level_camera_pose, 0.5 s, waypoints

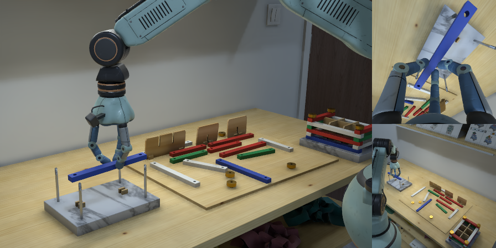R -156 382 1005, 1 100 -2, -66 2 75, 18, tips 0 -20 147, 12 10 145, -12 10 145. Base. Camera 514, 0 28 96, 100 -1 0
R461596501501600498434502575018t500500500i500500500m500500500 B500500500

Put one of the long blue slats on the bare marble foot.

R464597500502600493435507575003t500508497i498496499m501496499
